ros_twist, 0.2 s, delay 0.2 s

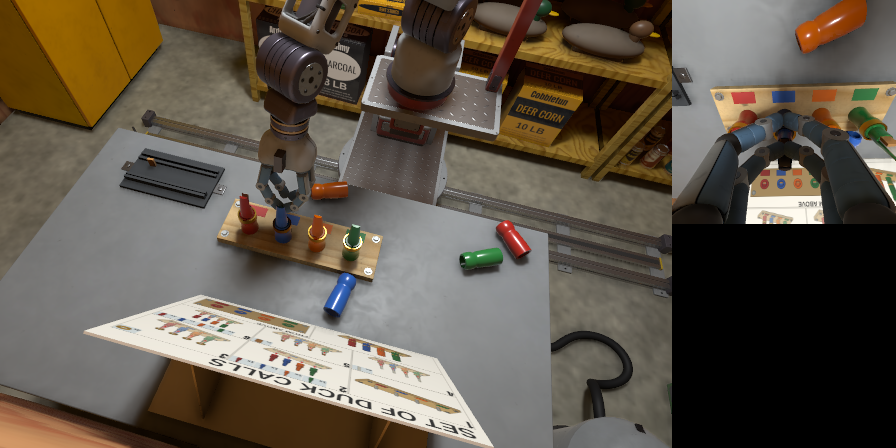R 780 -190 964, 21 -1 -98, 0 100 -1, 0, tips 18 -7 146, 18 6 147, -18 6 144, -18 -6 144. Camera 1188 -26 1583, -52 -8 -85, -26 96 6

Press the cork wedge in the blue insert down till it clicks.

twist: {linear: {x: -0.016, y: -0.072, z: 0.093}, angular: {x: 0.00, y: 0.03, z: 0.02}}
gripper: {position: 0.000}
thumb: {thumb_x: 0.000, thumb_y: -0.008, thumb_z: 0.000}
index: {index_x: 0.000, index_y: 0.005, index_z: 0.002}
middle: {middle_x: 0.000, middle_y: 0.009, middle_z: 0.004}
ring: {ring_x: 0.000, ring_y: -0.007, ring_z: 0.004}
